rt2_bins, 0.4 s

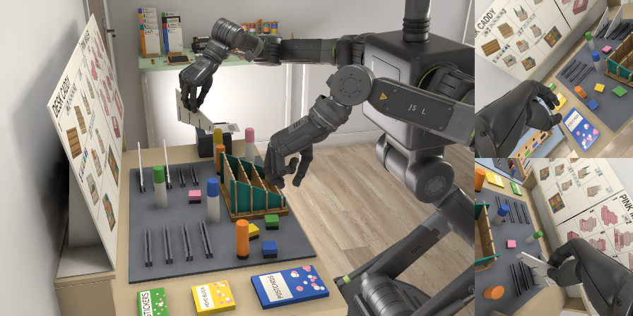R 579 -138 233, 20 -11 -97, 77 64 8, 0, tips 15 39 124, 24 53 125, 6 53 125, -10 42 56, -22 42 51. L 450 339 239, 0 0 -100, -97 25 0, 14, tips 15 -32 125, 23 -62 125, 6 -61 126, -10 -40 66, -21 -39 59. Base. Camera 693 1106 676, -17 -88 -44, -98 19 -2

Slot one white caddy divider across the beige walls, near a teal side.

0 103 151 139 128 128 184 255 128 128 128 128 128 128 128 128 128 128 128 128 128 128 128 128 128 128 128 128 128 218 128 128 128 128 128 128 128 128 128 128 128 128 128 128 128 128 128 128
